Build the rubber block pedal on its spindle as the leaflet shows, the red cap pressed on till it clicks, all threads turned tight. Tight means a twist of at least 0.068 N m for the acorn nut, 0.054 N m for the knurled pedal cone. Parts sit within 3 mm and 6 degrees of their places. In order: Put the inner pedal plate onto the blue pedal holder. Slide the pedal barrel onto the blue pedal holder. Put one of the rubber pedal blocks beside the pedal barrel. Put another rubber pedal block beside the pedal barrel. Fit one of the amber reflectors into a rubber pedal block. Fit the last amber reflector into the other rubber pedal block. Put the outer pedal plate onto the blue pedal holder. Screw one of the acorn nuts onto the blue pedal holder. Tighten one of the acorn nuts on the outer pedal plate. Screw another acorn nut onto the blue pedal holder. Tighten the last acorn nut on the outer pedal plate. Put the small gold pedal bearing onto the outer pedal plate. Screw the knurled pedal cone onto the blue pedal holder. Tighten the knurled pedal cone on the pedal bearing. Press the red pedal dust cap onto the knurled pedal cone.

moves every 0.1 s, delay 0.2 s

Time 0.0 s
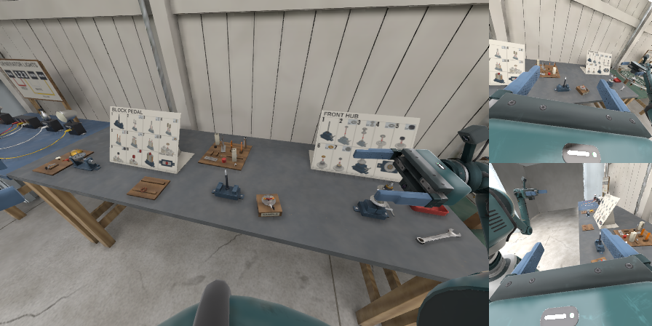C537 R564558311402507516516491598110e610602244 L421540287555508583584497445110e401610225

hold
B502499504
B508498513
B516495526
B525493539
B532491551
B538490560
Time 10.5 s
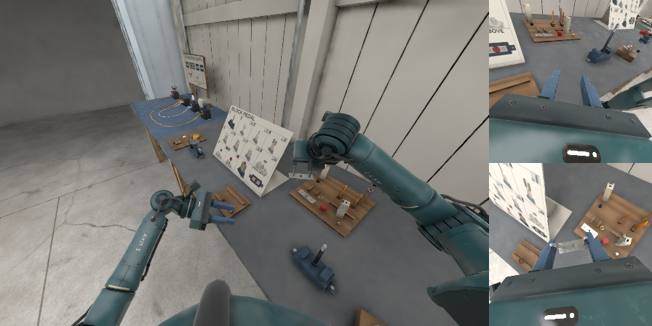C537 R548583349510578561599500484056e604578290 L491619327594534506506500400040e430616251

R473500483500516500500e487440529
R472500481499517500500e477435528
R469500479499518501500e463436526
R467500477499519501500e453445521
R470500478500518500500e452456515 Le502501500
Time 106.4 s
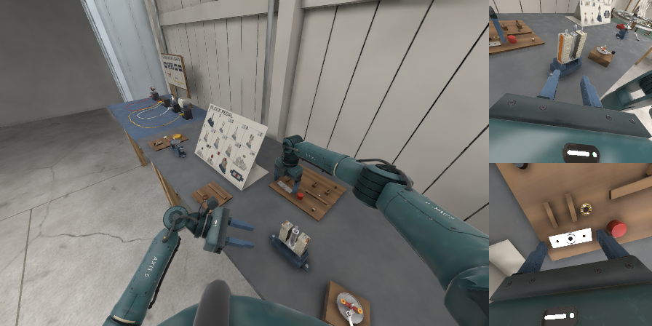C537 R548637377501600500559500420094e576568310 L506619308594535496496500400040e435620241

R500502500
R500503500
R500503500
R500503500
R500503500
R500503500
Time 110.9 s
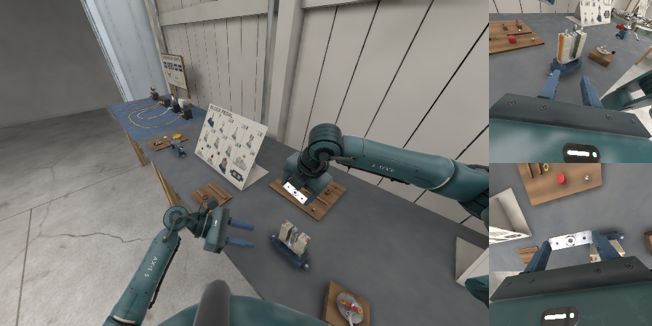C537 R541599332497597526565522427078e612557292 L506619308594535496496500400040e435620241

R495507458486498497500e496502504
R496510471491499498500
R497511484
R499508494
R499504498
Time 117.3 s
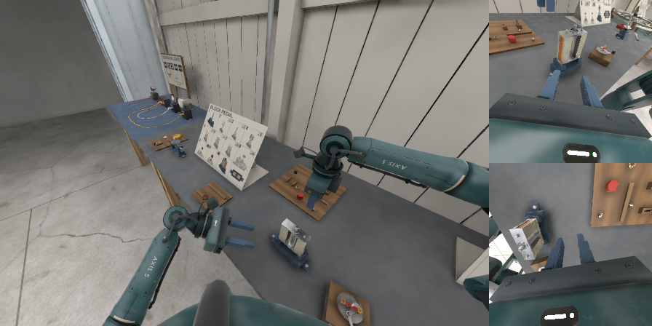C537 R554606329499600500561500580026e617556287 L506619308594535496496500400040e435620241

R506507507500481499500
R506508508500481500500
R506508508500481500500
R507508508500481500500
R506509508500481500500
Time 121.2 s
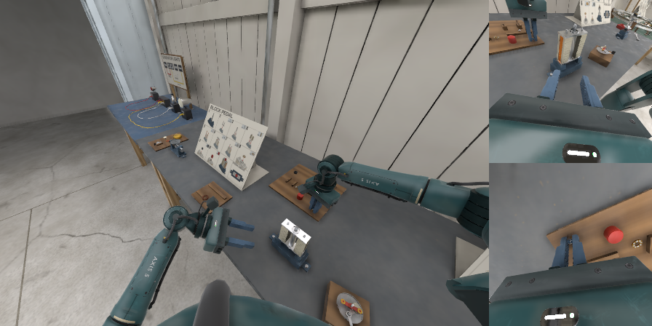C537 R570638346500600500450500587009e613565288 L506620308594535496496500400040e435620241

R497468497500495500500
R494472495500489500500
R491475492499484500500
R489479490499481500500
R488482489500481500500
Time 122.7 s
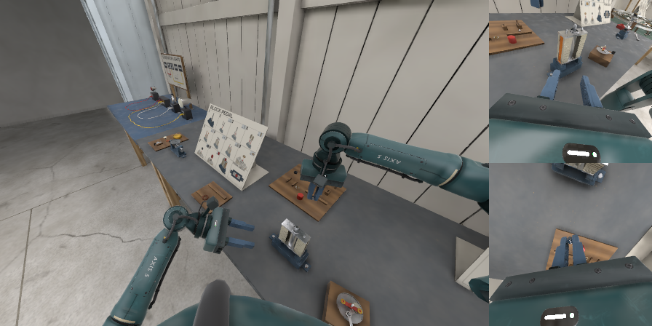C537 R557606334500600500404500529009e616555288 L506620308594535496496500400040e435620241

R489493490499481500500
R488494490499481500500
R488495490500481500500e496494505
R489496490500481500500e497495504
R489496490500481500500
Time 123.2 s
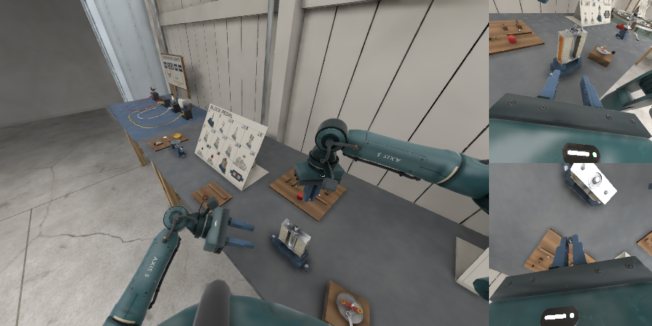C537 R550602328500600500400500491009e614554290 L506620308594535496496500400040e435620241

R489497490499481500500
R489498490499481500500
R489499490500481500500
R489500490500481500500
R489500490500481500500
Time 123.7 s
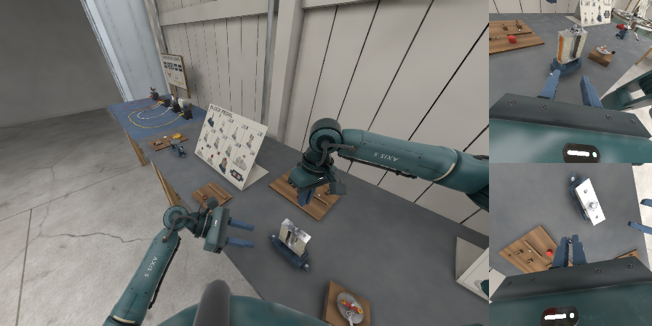C537 R544600323500600499410500457009e612553293 L506619308594535496496500400040e435620241

R488501490500481500500
R488501490500481500500
R488501489499481500500
R488502489499482500500
R490505490500484500500
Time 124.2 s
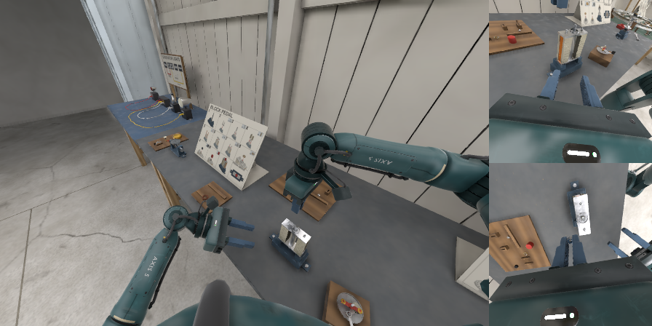C537 R539600318500600500428500431009e609553295 L506619308594535496496500400040e435620241

R492507492500487500500
R494509495
R495510496500498501500
R498507498
hold
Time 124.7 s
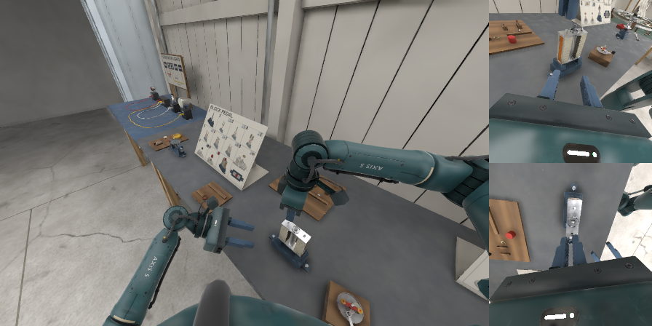C537 R533603313501600499450499413009e606555298 L506619308594535496496500400040e435620241

hold
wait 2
R500501500
R499503500
R499504500
R499504501500500499500
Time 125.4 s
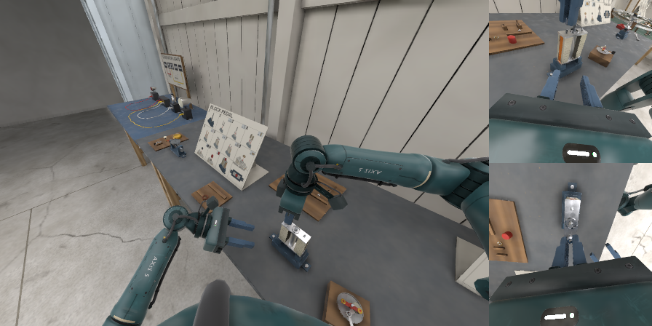C537 R533605313500600499451499413009e606556297 L506619308594535496496500400040e435620241

R500503501
R500503500
R500503500
R500503500
R500503500
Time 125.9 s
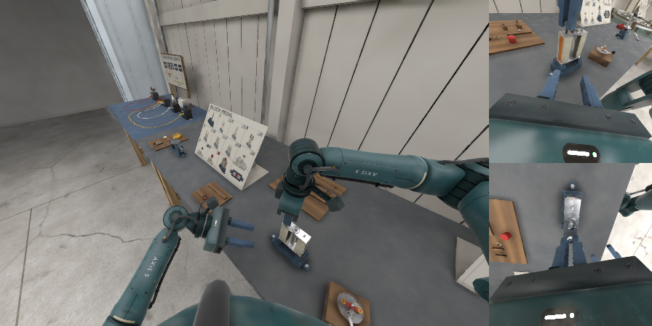C537 R533606313501600499451499413009e605557298 L506619308594535496496500400040e435620241

R500503500
R500503500
R500503500
R500500500
hold
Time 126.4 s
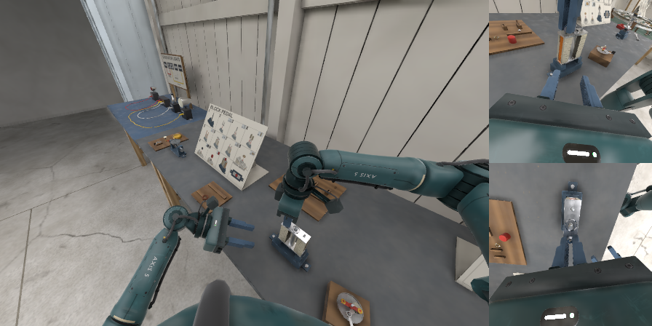C537 R533608313501600499451500413009e605557298 L506619308594535496496500400040e435620241

hold
hold
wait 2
R500500500500502500500
R500500500500513500500
R500500500500527500500
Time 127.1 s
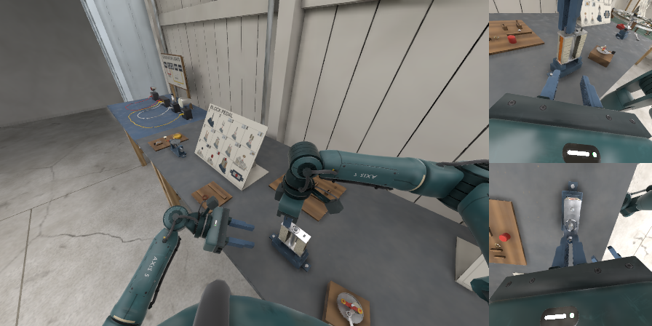C537 R533608313501600499451500413009e605557298 L506619308594535496496500400040e435620241

R500500500500541500500
R499500500500550500500
R499500500500554500500
R499500500500555500500
R500500500500556500500
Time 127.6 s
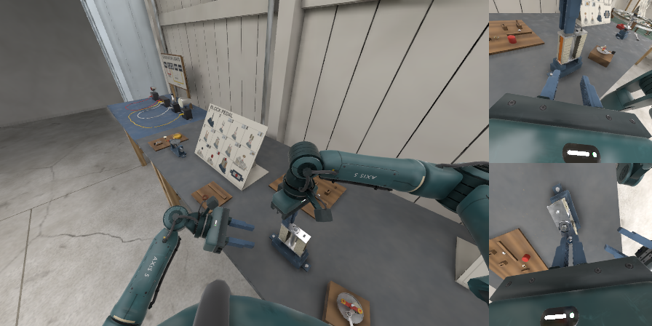C537 R533608313501600499412500452009e605559297 L506619308594535496496500400040e435620241

R499500499500556500500
R499500499500555500500e501499500
R499500500500556500500
R499500500500556500500
R499500500500553500500
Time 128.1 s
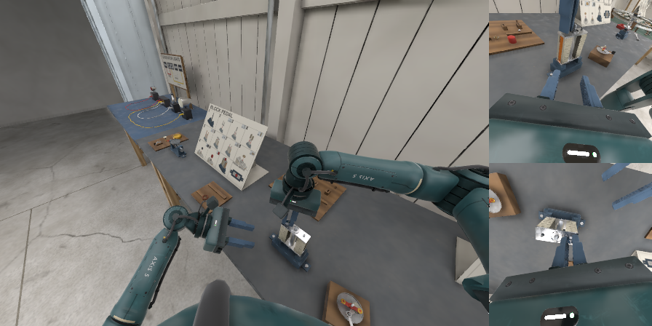C537 R533608313501600499413501549009e605560297 L506619308594535496496500400040e435620241

R499501500500540501500
R499500500500527501500
R499500500500520500500
R499500500500518500500
R499501500500518500500
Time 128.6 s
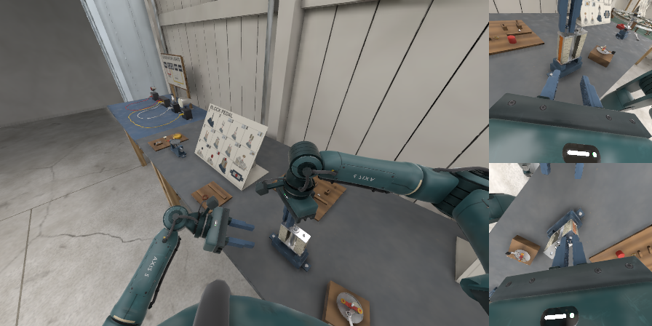C537 R533608313500600499475501597009e605561297 L506619308594535496496500400040e435620241

R499501500500521500500
R499501500500533500500
R499501500500547500500
R499501500500554500500
R499501501500555500500
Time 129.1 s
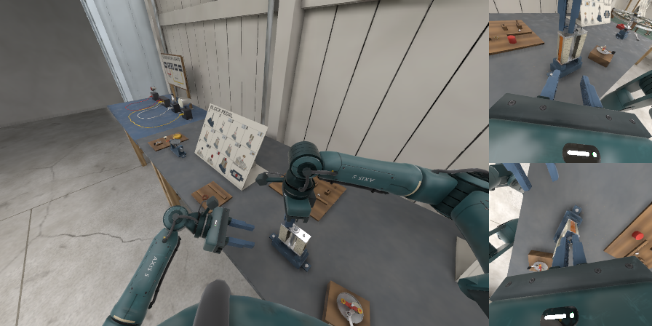C537 R533608313501600499509501600009e605562297 L506619308594535496496500400040e435620241

R499501501500555500500
R499501501500553500500e499501500
R499501501500541500500
R499501501500528500500
R499500501500520500500
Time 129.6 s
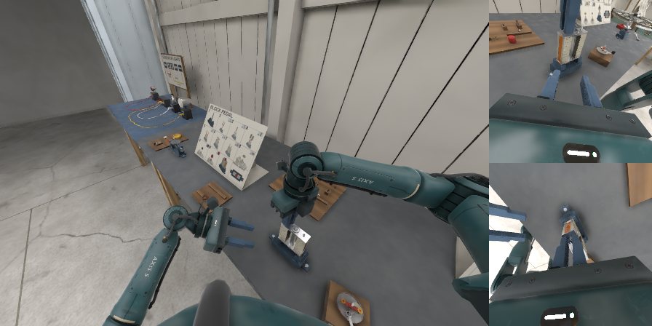C537 R533608313500600498591500540009e605564296 L506619308594535496496500400040e435620241

R499500501500518500500
R499501501501518500500
R499501501501521500500
R499501501500533500500
R499501501500546500500
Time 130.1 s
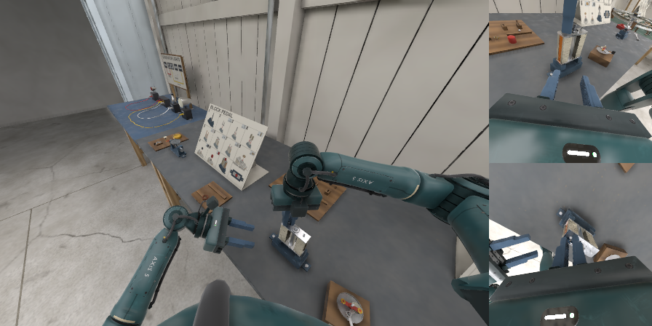C537 R533608313500600499600500500009e604565296 L506619308594535496496500400040e435620241

R499501501500554499500
R500501501500556499500
R500501500500556500500
R500501500500553500500e500502499
R500501500500541500500
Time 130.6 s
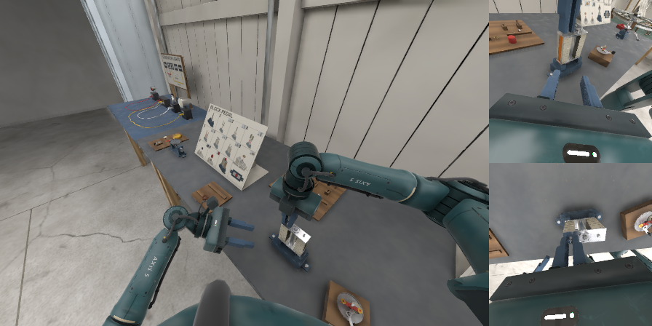C537 R533608313501600499568499427009e604568296 L506619308594535496496500400040e435620241

R500500500500526500510
R500500500500513500506
hold
hold
R500500500500496500500
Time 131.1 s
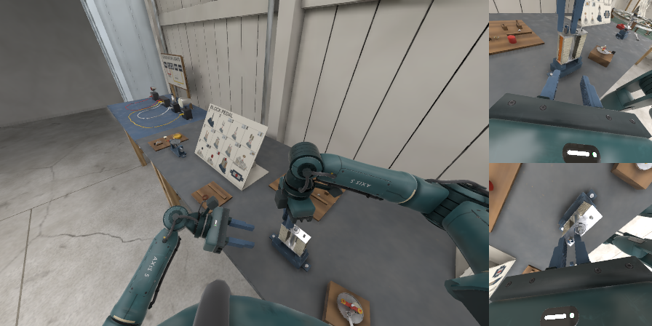C537 R533608313500600499511499401015e604569296 L506619308594535496496500400040e435620241

R500500500500481500500
R500500500500464500500
R500500500500452500500
R500500500500446500500
R500500500500444500500
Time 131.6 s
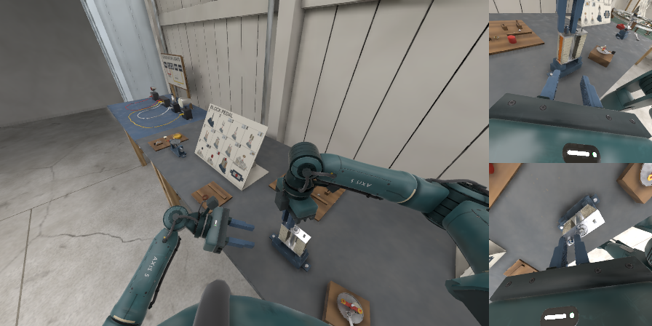C537 R533608313500600499529499404015e604568296 L506619308594535496496500400040e435620241

R500500500500443500500
R500500500500443500500
R500499500500443501500
R500500500499443501500
R500500500500443500500
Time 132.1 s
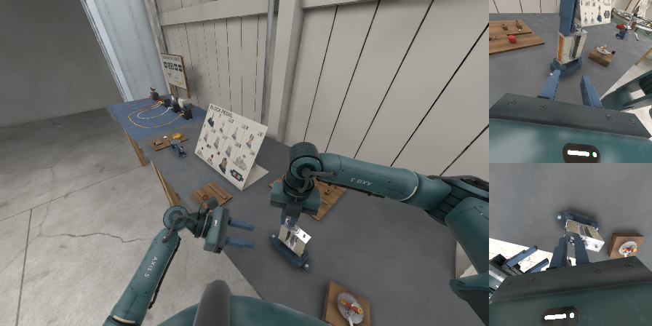C537 R533608313501600499598499482015e604566296 L506619308594535496496500400040e435620241

R500500500500443500500
R500499500500443500500
R500500500500443500500
R500500500500443501500e500493501
R500500500499443501500
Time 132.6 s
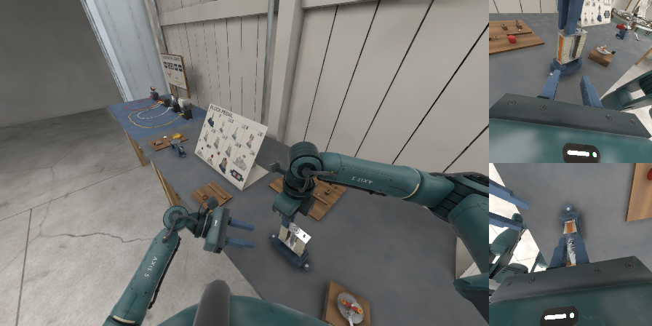C537 R533608313500600499573500568015e604564297 L506619308594535496496500400040e435620241

R500499500500443500500
R500499500500443500500
R500500500500446500500
R500500500499459500500
R500500500500472500500
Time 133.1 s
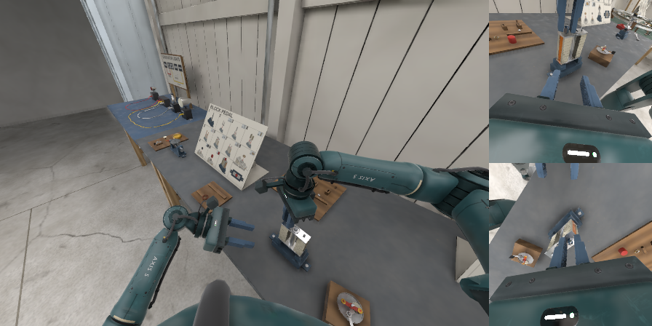C537 R533608313500600499478501598015e605561297 L506619308594535496496500400040e435620241

R500500500500479500500
R500500500500481500500
R500500500500482500500
R500500500500479500500
R500500500500466500500
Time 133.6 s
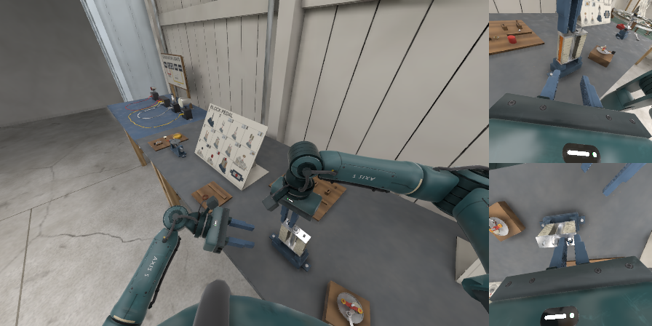C537 R533608313501600499423501564015e605561297 L506619308594535496496500400040e435620241

R500500500499452500500
R500499500499445501500
R500499500500444501500
R500500500500448500500e501493501
R500500500500455500500
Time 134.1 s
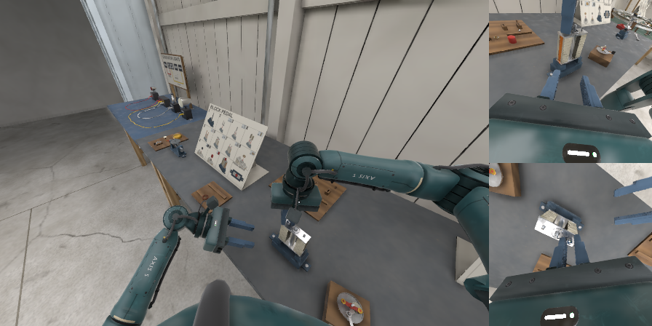C537 R533608313500600499400500500015e605560297 L506619308594535496496500400040e435620241

R500500501500472500500
hold
hold
R500500500500500500500
hold
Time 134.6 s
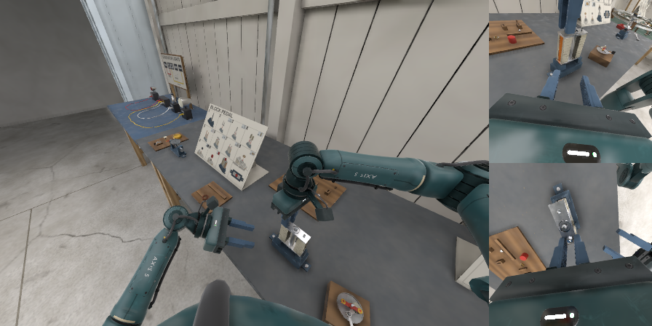C537 R533608313500600499420500441015e605558298 L506619308594535496496500400040e435620241

hold
R500500500500500500485
hold
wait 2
R500500500500503500500
R500500500500514500500
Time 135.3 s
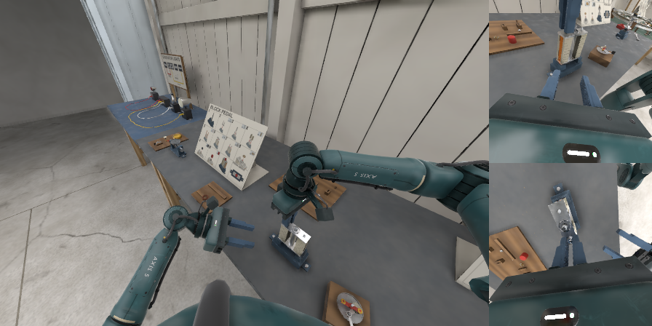C537 R533608313500600499420500440009e605558298 L506619308594535496496500400040e435620241

R500500500500527500500
R500500500500541500500
R500500500500550500500
R500500500500555500500
R499500500500556500500
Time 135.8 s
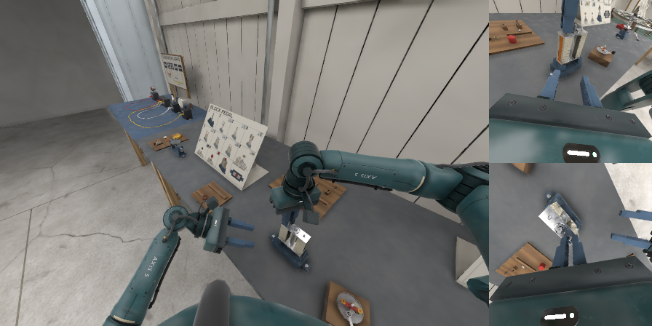C537 R533608313500600499402500482009e605559297 L506619308594535496496500400040e435620241

R499500499500556500500
R499500499500555500500
R499500499500555500500
R499500500500556500500e498500501
R499500500500556500500
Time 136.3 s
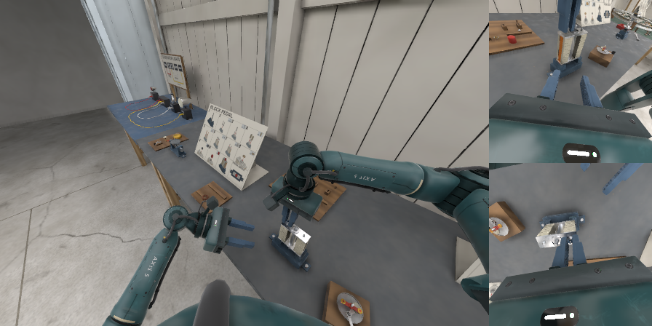C537 R533608313500600499433501574009e605561297 L506619308594535496496500400040e435620241

R499500500500556500500
R499500500500556500500
R499500500500553500500
R499500500500540500500
R499500500500527500500
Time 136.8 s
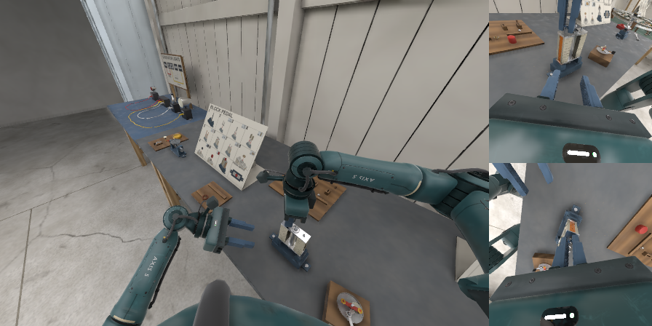C537 R533608313501600499528501596009e605562297 L506619308594535496496500400040e435620241

R499500501500520500500
R499500501500519500500
R499500501500518500500
R499500501501521500500
R499500501501533500500
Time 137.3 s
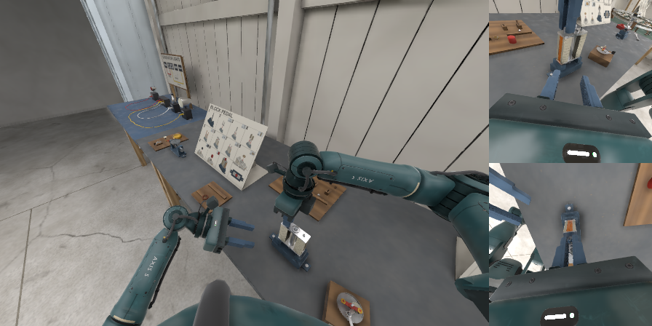C537 R533608313501600498566501575009e604563297 L506619308594535496496500400040e435620241

R499500501501547500500e500501500
R499500501501554500500
R499500501500556500500
R499500501500556500500
R499500501500553500500
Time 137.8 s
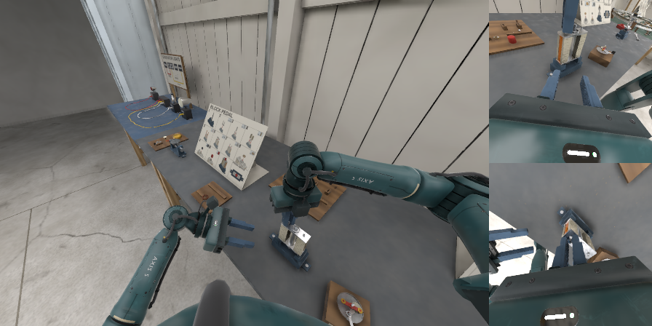C537 R533608313501600499600500506009e604564297 L506619308594535496496500400040e435620241

R500500501501541500500
R500500501500527500500
R500500501500520500500
R500500500500519500500
R500500500500518500500
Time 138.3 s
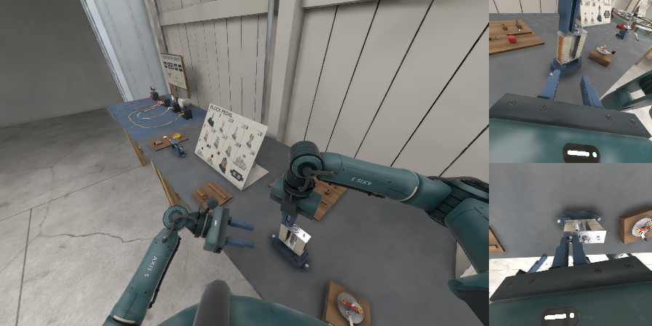C537 R533608313500600499578499437009e604567296 L506619308594535496496500400040e435620241

R500500500500520500500
R499500500500533499500e499500501
R499500500500545499500
R500500500500540500500
R500500500500526500510
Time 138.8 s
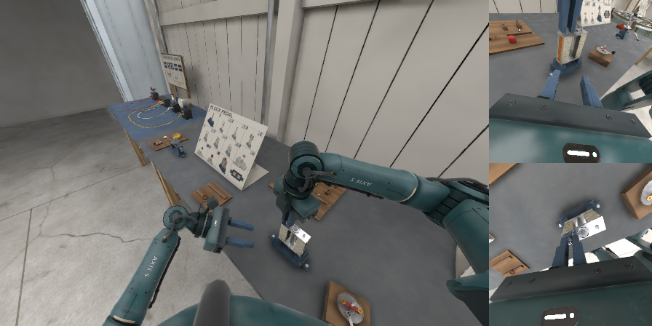C537 R533608313500600499540499408009e604568296 L506619308594535496496500400040e435620241

R500500500500512500506
R500500500500504500500
hold
R500500500500497500500
R500500500499482500500
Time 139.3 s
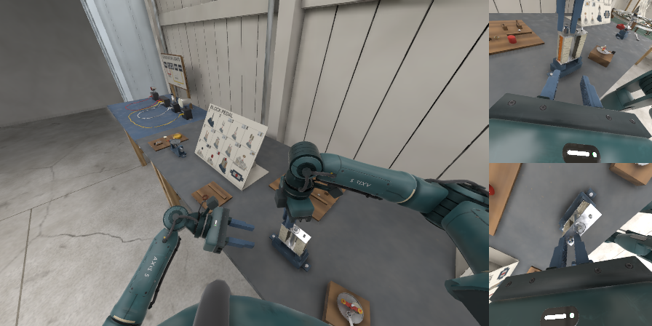C537 R533608313500600499508499400015e604569296 L506619308594535496496500400040e435620241

R500500500499464500500
R500500500500451500500
R500500500500446500500
R500500500500444501500
R500500500500443501500
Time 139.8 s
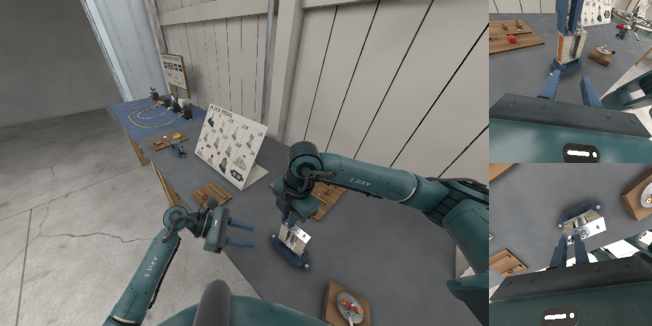C537 R533608313501600499559499419015e604568296 L506619308594535496496500400040e435620241

R500500500500443500500
R500500500500443500500
R500500500500443500500
R500500500500443501500
R500500500500443501500e503493500
